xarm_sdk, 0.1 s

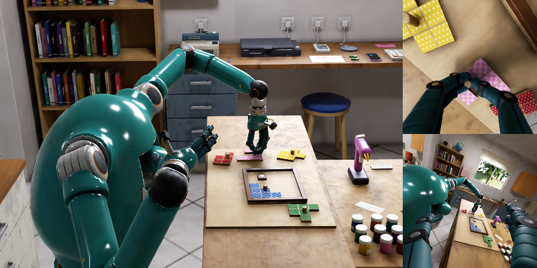R 297 -247 396, -13 99 -7, 89 15 42, 126, tips 0 -75 146, 12 74 147, -12 74 147. L 378 506 37, 0 0 -100, -55 -83 -1, 2, tips 0 11 145, 12 -7 146, -12 -11 146. Base. Camera 614 -1418 965, -21 89 -41, 98 22 -2
right.set_servo_cartesian([297.5, -247.0, 395.5, 99.3, -64.7, 179.0])
right.set_gripper_position(850)
right.move_thumb(0.0, -74.9, 145.6)
right.move_index(11.5, 73.6, 146.7)
right.move_middle(-11.5, 73.6, 146.7)
left.set_servo_cartesian([377.5, 506.2, 36.9, -179.7, 0.0, -33.5])
left.set_gripper_position(17)
left.move_thumb(0.0, 10.6, 144.6)
left.move_index(11.5, -7.2, 145.7)
left.move_middle(-11.5, -10.8, 146.1)
base.move(0.0, 0.0, 0.0)

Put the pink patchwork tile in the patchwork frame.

left.set_servo_cartesian([377.6, 504.1, 49.7, -179.7, 0.0, -32.0])
left.set_gripper_position(0)
left.move_thumb(0.0, 6.0, 142.8)
left.move_index(11.5, -4.4, 144.5)
left.move_middle(-11.5, -6.3, 144.3)
base.move(-0.3, 0.2, 0.0)
